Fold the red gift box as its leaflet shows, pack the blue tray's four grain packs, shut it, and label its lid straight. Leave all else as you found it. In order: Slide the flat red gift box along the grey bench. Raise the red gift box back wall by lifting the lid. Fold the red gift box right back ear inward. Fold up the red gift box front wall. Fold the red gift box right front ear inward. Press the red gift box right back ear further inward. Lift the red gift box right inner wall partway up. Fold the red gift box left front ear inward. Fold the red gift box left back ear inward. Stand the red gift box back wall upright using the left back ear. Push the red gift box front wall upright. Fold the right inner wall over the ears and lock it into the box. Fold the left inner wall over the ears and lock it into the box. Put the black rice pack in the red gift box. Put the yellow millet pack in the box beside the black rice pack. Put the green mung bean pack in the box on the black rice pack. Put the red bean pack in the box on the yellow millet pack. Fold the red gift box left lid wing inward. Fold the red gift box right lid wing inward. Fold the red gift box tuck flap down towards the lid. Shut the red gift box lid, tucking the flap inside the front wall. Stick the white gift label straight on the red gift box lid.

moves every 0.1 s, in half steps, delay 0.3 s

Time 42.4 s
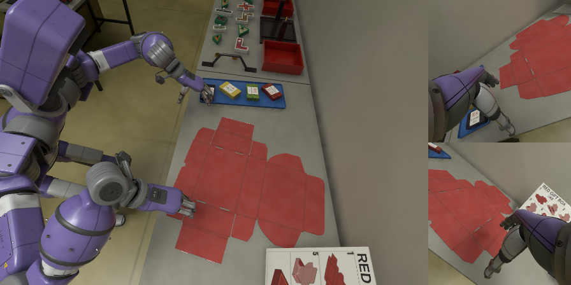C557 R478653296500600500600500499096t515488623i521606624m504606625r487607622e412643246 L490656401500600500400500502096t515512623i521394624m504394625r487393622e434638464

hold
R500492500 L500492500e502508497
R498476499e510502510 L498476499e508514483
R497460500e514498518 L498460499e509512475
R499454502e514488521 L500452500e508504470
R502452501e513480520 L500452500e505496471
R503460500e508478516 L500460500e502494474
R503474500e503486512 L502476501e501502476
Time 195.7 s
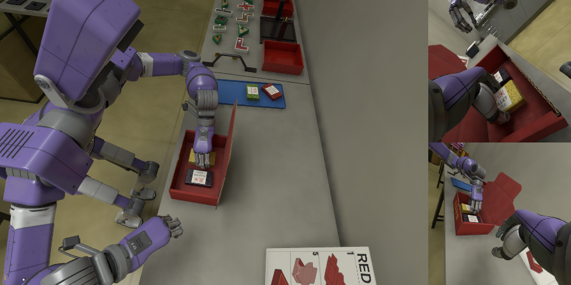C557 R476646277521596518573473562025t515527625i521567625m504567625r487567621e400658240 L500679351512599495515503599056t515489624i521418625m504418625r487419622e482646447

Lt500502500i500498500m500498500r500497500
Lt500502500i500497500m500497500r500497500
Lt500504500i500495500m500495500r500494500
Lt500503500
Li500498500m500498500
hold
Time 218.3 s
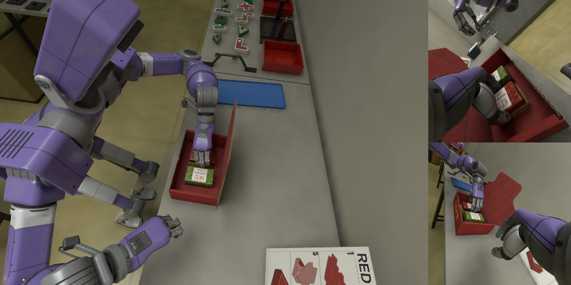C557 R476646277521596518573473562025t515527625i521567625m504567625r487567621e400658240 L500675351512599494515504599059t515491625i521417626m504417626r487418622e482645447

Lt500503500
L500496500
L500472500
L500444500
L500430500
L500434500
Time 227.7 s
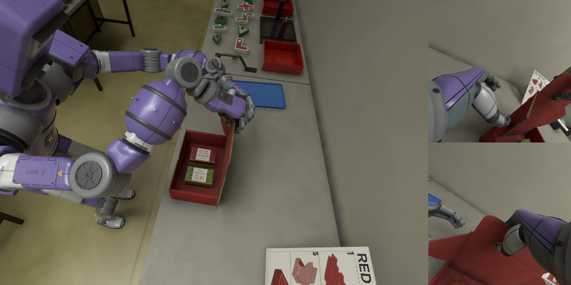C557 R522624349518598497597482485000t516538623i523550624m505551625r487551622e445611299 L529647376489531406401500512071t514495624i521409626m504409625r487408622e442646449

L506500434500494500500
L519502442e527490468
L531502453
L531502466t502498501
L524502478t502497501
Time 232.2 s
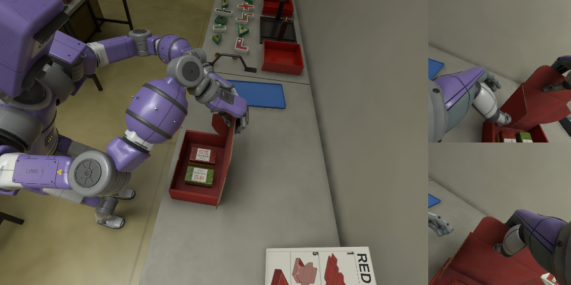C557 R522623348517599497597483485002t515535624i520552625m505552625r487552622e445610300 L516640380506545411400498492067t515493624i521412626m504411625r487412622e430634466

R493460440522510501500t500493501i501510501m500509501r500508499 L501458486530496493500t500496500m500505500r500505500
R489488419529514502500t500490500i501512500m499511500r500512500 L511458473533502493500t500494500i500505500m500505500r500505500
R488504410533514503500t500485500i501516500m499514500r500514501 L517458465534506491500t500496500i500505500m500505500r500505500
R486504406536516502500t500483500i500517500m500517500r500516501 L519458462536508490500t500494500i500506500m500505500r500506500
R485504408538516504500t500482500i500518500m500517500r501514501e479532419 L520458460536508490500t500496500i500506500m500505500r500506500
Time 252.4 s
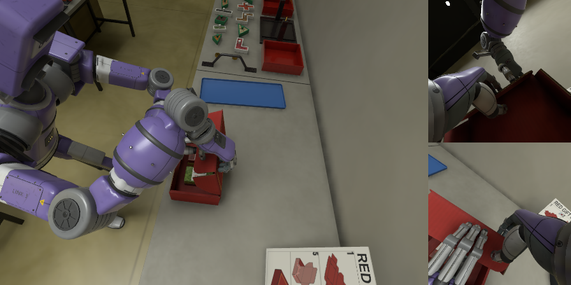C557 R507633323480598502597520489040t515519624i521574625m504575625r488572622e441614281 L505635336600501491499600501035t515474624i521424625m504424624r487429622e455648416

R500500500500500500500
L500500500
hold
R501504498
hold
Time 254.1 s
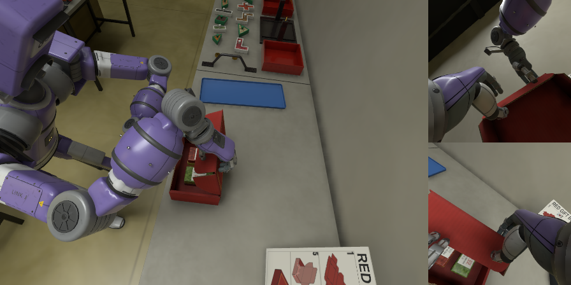C557 R508633323486599501598514489040t515519624i521574625m504575625r488572622e441614280 L494634351597522486479598505036t515479624i521429625m504427625r487429622e452645431

R510514497496500469500 L517492561512516534500t500496500i500504500m500506500
R510514497496500472500 L518492559513516535500t500492500i500505500m500505500r500505500
R507510498497500478500t500505500i500497500m500497500r500497500 L518492559513516535500t500496500i500505500m500505500r500505500
R503508500 L516492558512516537500t500497500i500504500m500505500r500505500
R497506500500498500500 L516494558510516536500t500497500i500505500m500505500r500505500
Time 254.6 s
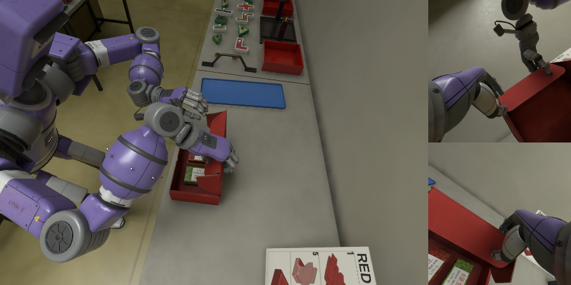C557 R511635323515599498598485488038t515521624i521574625m504575625r488572622e437621272 L497633367583551477453586520024t515473624i521435625m504435625r487436622e441631457

R490502500503498510500i500499500 L516492558512516534500i500505500m500505500r500505500
R484500501502500517500t501503500i500497500m500498500r500498500 L518492559512516534500t500496500i500505500m500505500r500505500
R479500501501500521500t501504499m500497500r500499500 L515492552510514533500t500496500i500505500m500505500r500505500
R476502502501500521500i500497500 L511496541508512526500t500496500i500505500m500505500
R466508504501500511500t500502500i500499500m500500499r500499500 L506498525505508516500t500496500i500505500m500505500
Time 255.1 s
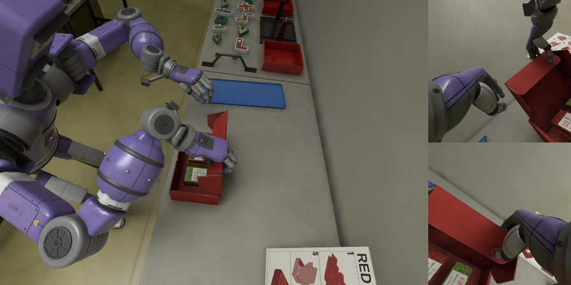C557 R510635323517598498598483489032t515525624i521570625m504572625r488570622e436623270 L501632382559577474433564537010t515467624i521442626m504442625r487445622e425619471

R455516506500500497500t500501500i500500499m500501500 Lt499496501e496490499
R446524504499500484500t500501500i500501500m500502500r500501500 Lt499496500
R445532506498500476500t500500499i500502500m500503501r500502500e470528457 L500502500502500501500t500495500
R445540506496500469500i500502500m500503500r500502500 Lt501495498i499504498m500501499
R448546505496500466500 Lt501491497i499506498m500502499
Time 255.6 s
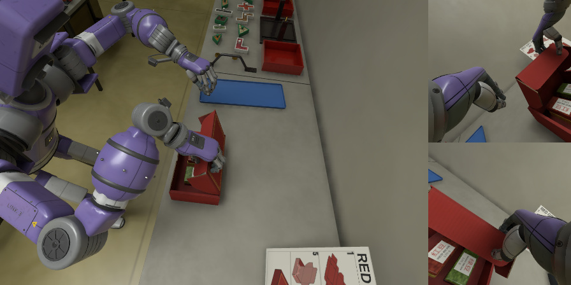C557 R501637324510600499599490489034t515522624i521571625m504572625r488570622e436622270 L502631390544586474427551545000t515461625i521449626m504450626r487449622e420615474

R464536505498500476500t500501500 Lt501494497i499505498
R483518502 L501500498t501497499i500503499m500501500
Ri500498500
Rt500503500 Li500503499
R500504500t500502500i500499500m500501500r500500499
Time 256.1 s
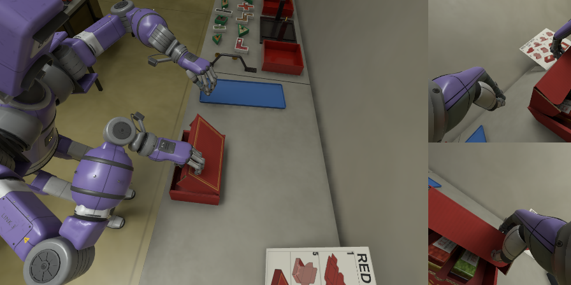C557 R490645325533594497594467489040t515520624i521574625m504575625r488573622e429631261 L502631390543586474427550545000t515459624i521449626m504451625r487449622e420614474

R492516501499500492500
R479534501496500479500m500501500r500501500
R473544502497500475500
R475546503497500475500i500499500r501501500
R480542503498500476500t500502500
R483540502497498478500t500502500i499499500e480530490
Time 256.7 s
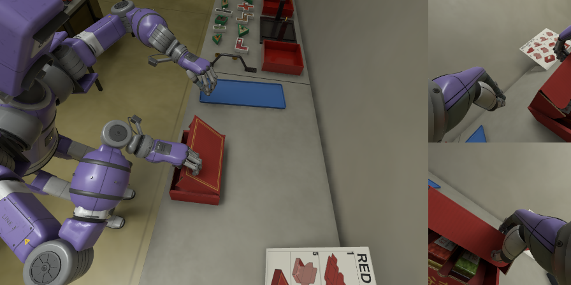C557 R488648325539592495591461490040t515520624i521575625m504576625r488574621e427634259 L502631390543586474427550545000t515459624i521449626m504451625r487449622e420614473

R486536502497498480500t500502500i499500500m500501500r500501500e483526492
R487534500497500480500t500502500e485528496
R492526501498500486500
hold
Ri501498500m500499500
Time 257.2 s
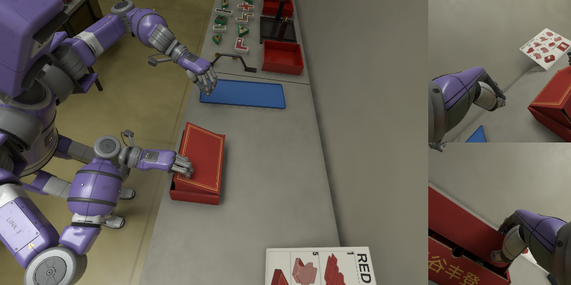C557 R483657326557582494581442491043t515519624i520576625m504577625r488575621e422643257 L502631390543586474427550545000t515459624i521449626m504451625r487449622e420614473

Rt500504500
Rt500502500r499501500
R500500500501500511500t500499500i500502500m500503500r499505500
R497498500504500528500t500498499i500503500
R494500501505500536500t500498499i500503500m500503500r500503500
R494502501503500535500t500499499
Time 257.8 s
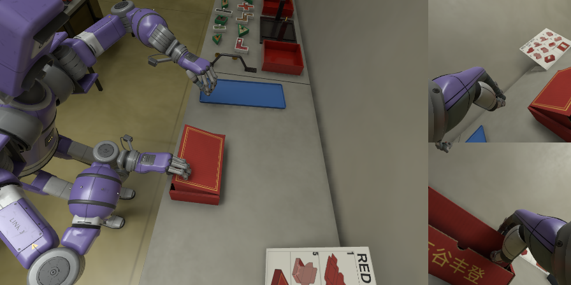C557 R482660326562578493577437492044t515518625i521577625m504578625r488576621e421645257 L502631390543586474427550545000t515459624i521449626m504451625r487449622e420615473

R492506501504500531500t500494500i500506500m500506500r500505500
R490508503504500528500i500507500m500506500e509484504
R490516503502500524500i500506500m500505500
R492522501501500518500
R494528501502500514500
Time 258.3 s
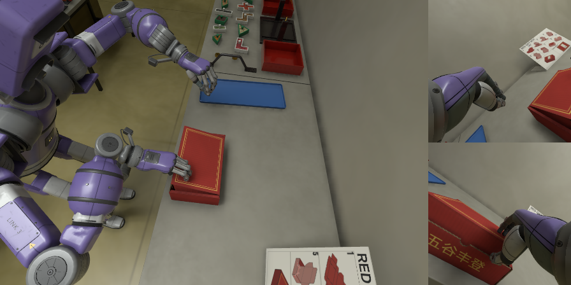C557 R479661326539592496591461490055t515513624i521583625m504584625r487582621e423642258 L502631390543586474427550545000t515459624i521449626m504451625r487449622e420615473

R497528500501500508500i500498500m500499500
R497522500i500497500m500497500
R498514499i500497500
R498498499m500495500
R500478500501500496500m500495501
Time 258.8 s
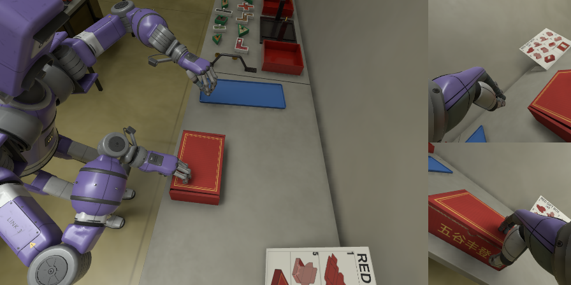C557 R477667327525597497596475489065t515509624i521588625m504590625r487585621e424642258 L502631390543586474427550545000t515459624i521449626m504451625r487449622e420614473

R500452500499500489500
R497430500498500483500m500499500e512466501
R499442502498500486500
R500472500
hold
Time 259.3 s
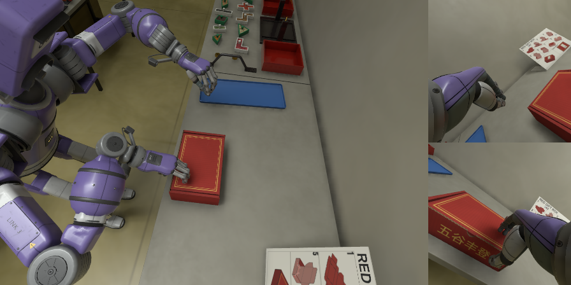C557 R477663327528596497595472489061t515509624i521585625m504585626r487585621e424641258 L502631389543586474427550545000t515459624i521449626m504451625r487449622e420614473

hold
R500500500
hold
R497498500
hold
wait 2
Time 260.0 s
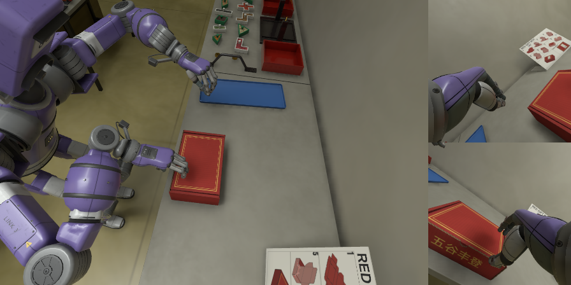C557 R477656327534594496593466490061t515509624i521585625m504585625r487585621e425637258 L502631390543586474427550545000t515459624i521449626m504451625r487449622e420614473

hold
B500496500
B500490499
B500483499
B499478498
B499473498
B499469497
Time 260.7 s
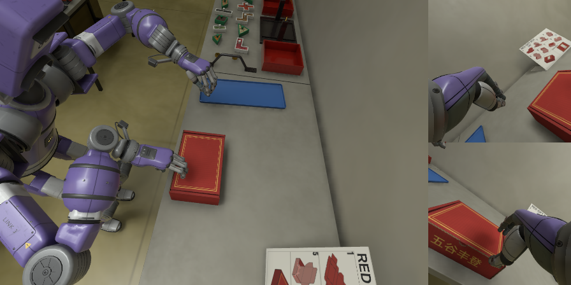C557 R476655325534594496593466490061t515509624i521585625m504585625r487585621e425637257 L502631388543586474427550545000t515459624i521449626m504451625r487449622e420614472

B499466497
L500500497 B499465497
B499464497
B499464497
B499465497
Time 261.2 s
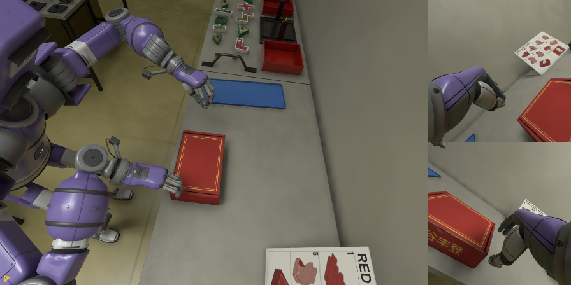C557 R473655309534594496593466489061t515509624i521585625m504585625r487585621e421637241 L500631372543586474427550546000t515459624i521449626m504451625r487449622e418614457

B499469498
B499473498
B500477498
B500482498
B500488499
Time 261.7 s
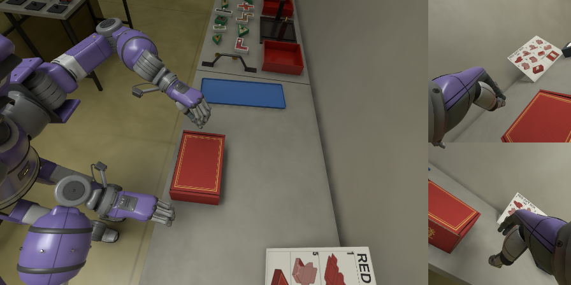C557 R469655290534594495593466488061t515509624i521585625m504585625r487585621e417637223 L496631352543586473427550547000t515459624i521449626m504451625r487449622e416614438

hold
hold
hold
hold
hold
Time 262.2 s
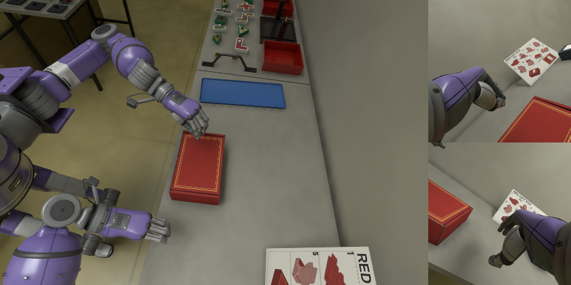C557 R468655281534594495593466487061t515509624i521585625m504585625r487585621e415637214 L495631343543586473428550547000t515459624i521449626m504451625r487449622e415614429

hold
hold
R503502457499500492500t500501500i500499500r500497500 L505504494508508509500
R504504412498500483500t500506500i500496500m500499500r500494500 L507510488518514519500
R504504390497498480500t500503500i500497500m500498500r500498500 L507510480522518524500
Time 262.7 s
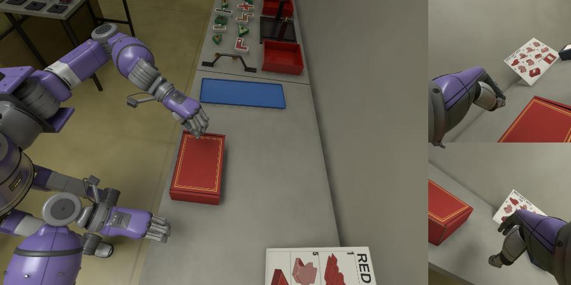C557 R468655282534594495593466487061t515509624i521585625m504585625r487585621e415637214 L495631344543586473428550547000t515459624i521449626m504451625r487449622e415614430

R504504392497498480500t500505500i500495500m500495500r500495500e380486423 L507510480522520524500
R505504398497498480500t500504500i500495500m500495500r500495500e379480437 L509510485522520524500
R505506395499500479500t500504500i500495500m500495500e378478449 L509512485522518524500
R504506392499500479500t500504500i500495500m500495500r500495500 L509512482522518524500
R505506395497498480500t500504500i500495500m500495500r500495500 L508512483520518523500
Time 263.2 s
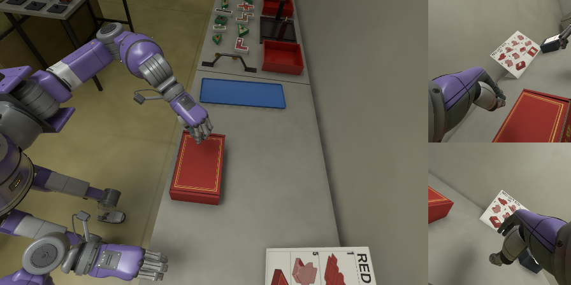C557 R470656259547588494587452489052t515514624i521580625m504581625r487579621e394636199 L496634341523596483429529564000t515459624i521449626m504451625r487449622e423610424

R508504395497498480500i500496500m500495500r500495500 L508508486515516519500
R508504395499500479500t500506500i500496500m500495500r500495500 L506506489512510514500
R506504396499500479500t500503500i500496500m500495500r500495500 L502504494508504506500
R505504395499498479500t500503500i500496500m500495500r500496500 L501502498503502502500
R505504401497498480500t500503500i500496500m500495500
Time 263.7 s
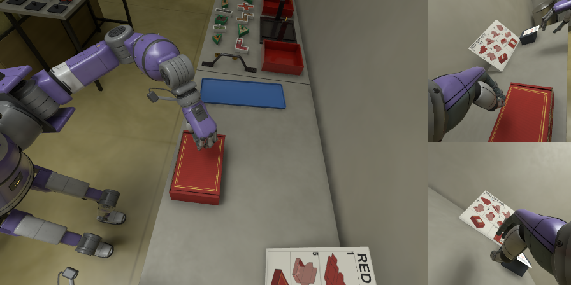C557 R472657231563578493577437491038t515520624i521573625m504573625r487571621e365630190 L497637337502600498436503577000t515459624i521449626m504451625r487449622e434606413

R506506404496498482500t500504500i500496500
R505506408499500482500t500504500 L500500500
R505508411499500482500t500501500i500499500
R512518429499500479500t500506498i500497499m500498499
R520532447498500476500t500501500i500499500m500499500
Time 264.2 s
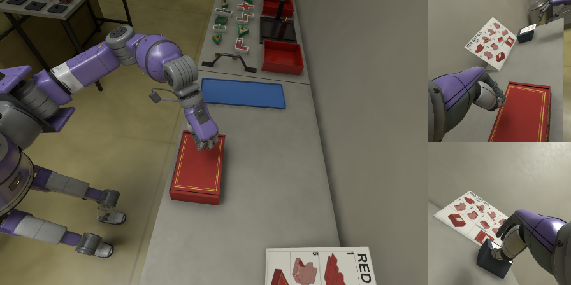C557 R474658204575565492565424493026t515525624i521566625m504566625r487567621e353624189 L498637337500600500438500578000t515459624i521449626m504451625r487449622e436605410

R529548469496500472500t500505499i500497499m500498499
R530552488496498472500t501509498i500495499m500498499e554556506
R520538500497498480500t500499501i500502501m500501501
Rm500502501
R500502500t499494502
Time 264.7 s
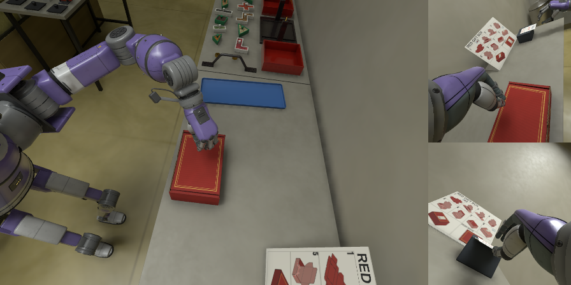C557 R479665189587548491548412495018t515531623i521563624m504564624r487567621e358630189 L498637337500600500438500578000t515459624i521449626m504451625r487449622e436605410

hold
R503500500
R521502499
R538502496
R545504497
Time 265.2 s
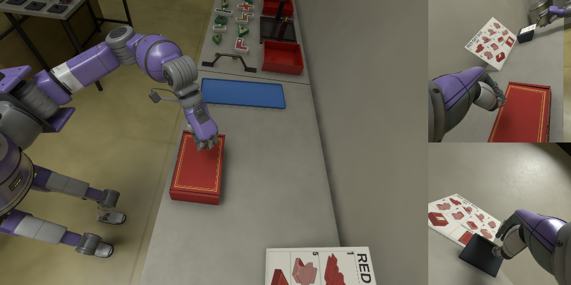C557 R481668189590542491542409496022t515528625i521566626m504566625r487567621e363635190 L498637337500600500438500578000t515459624i521449626m504451625r487449622e436605410

R538500496
R522500497
hold
hold
Rt500504500i500496500m500497500r500497500
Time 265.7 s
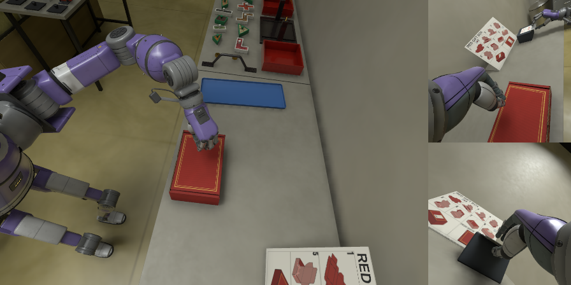C557 R490668188590542491542409496023t515528625i521566626m504566625r487567621e369639192 L498637337500600500438500578000t515459624i521449626m504451625r487449622e436605410

Rt500506500i500494500m500495500r500495500
Rt500506500i500494500m500495500r500495500
Rt500506500i500494500m500495500r500495500
Rt500505500i500494500m500495500r500495500
Rt500505500i500494500m500495500r500495500
Rt500505500i500493500m500495500r500495500
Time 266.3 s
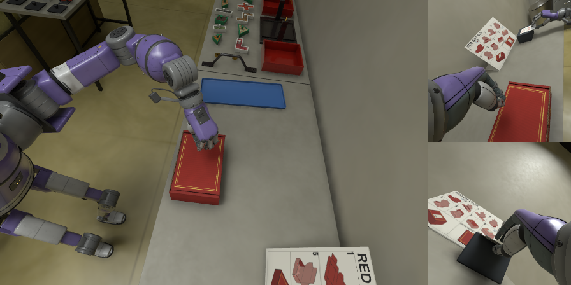C557 R490669188590542491542409496013t515533625i521561626m504561625r487562622e370639192 L498637337500600500438500578000t515459624i521449626m504451625r487449622e436605410

Rt500505500m500495500r500495500
Rt500503499i500496499m500499500r500494500
Rt501510496i499493497m500499498r500494500
Rt501516494i499490496m500497498
Rt502519493i499488495m500496498r501497499
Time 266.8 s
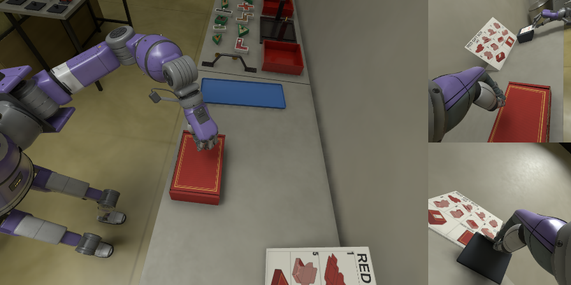C557 R490668188590542491542409496001t515538625i521554627m504554626r487554622e370639192 L497637337500600500438500578000t515459624i521449626m504451625r487449622e436605410

Rt502517493r501495498
hold
hold
R502478501502500504500 L531530496
R500452500501500508500 L556554493e523514473
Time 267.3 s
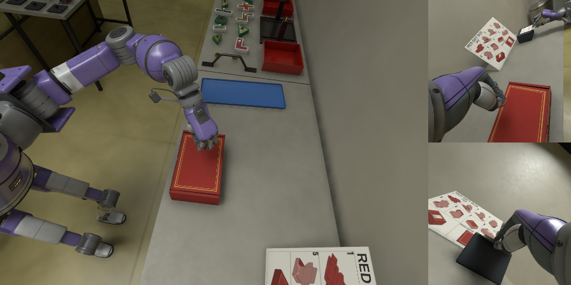C557 R490668188590542491542409496000t515541624i522553626m504554625r487551622e370639192 L498637337500600500438500578000t515459624i521449626m504451625r487449622e436605410

R499430502501500511500 L546546495e521514476
R493422502501500508500 Le506504492
R493422510501500508500t501514495m501495498
R495432524501500508500
R499456557
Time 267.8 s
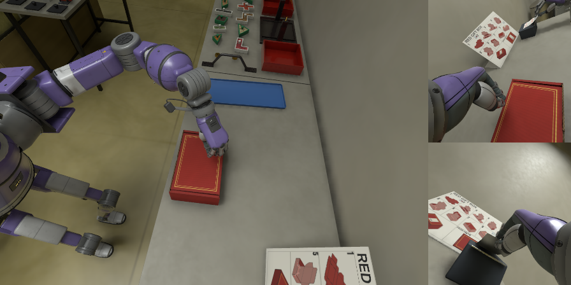C557 R490658188588547491547412495000t515543623i522552626m504554625r488547621e367635191 L506645336499600500438500578000t515459624i521449626m504451625r487449622e439608406

R500480586500500500500
R502494605500500497500 L500500500
R503500611499500494500
R502502612e541514506
R502502610500500497500
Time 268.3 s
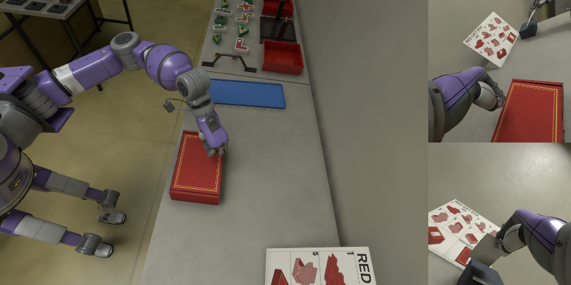C557 R489646202586550491550414495000t515543624i522552626m505554625r488547621e364629190 L505645336500600500438500578000t515459624i521449626m504451625r487449622e439607406

R502498615500500497500
R502502615500500497500
R504500614499500494500
R502500612e574536532
R502502612500500497500e578532537
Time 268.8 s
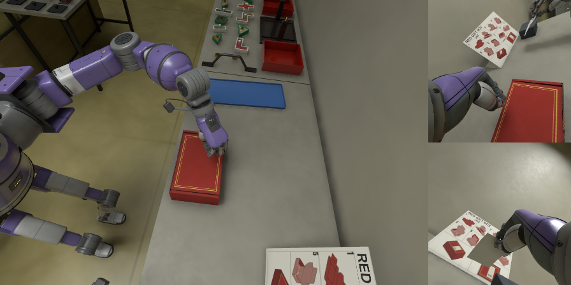C557 R489646232587548491547412495000t515543624i522552626m505554625r488547621e374634192 L505645336500600500438500578000t515459624i521449626m504451625r487449622e439608406

R502500615500498497500e582538550
R502500612499500494500e582540558
R502500612e580540566
R504500614501500496500t502514495m500494497e579538578
R504500614501500496500e574536584
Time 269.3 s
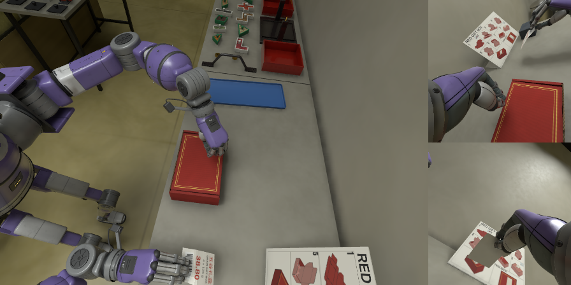C557 R490646262589544491544410495000t515543624i522552626m505554625r488547621e394644201 L505645336500600500438500578000t515459624i521449626m504451625r487449622e439608406

R501502614498500496500e567532590
R500500611498500496500e561526595
R501500614e555522600
R502500615500498497500e548520605
R502500612501500496500e540514606
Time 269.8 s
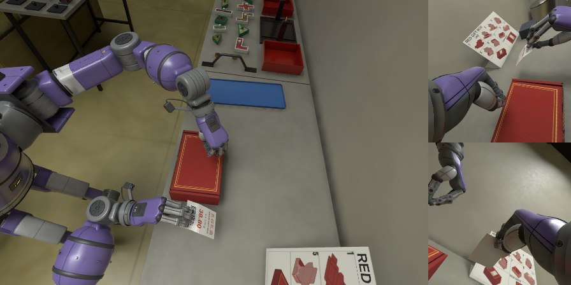C557 R490646291591541490541409496000t515542624i522552626m504554625r488546621e414654222 L505645336500600500438500578000t515459624i521449626m504451625r487449622e439608406

R501502614501500496500e533510608
R501500614498500496500e524506609
R503504608498500496500e515504605
R500520578501498496500t504514494e504508574
R499536550501498496500e495514546 L500502500
